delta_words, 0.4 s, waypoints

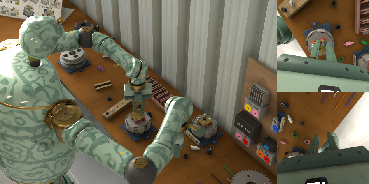R 97 1212 1074, -1 100 0, -18 0 -98, 26. L -43 1266 1361, 0 100 1, 100 0 6, 20. Base. Camera 1363, -2 65 76, 100 4 0

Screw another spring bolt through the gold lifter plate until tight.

R right 0 L right 0 ccw 51 tipright 1
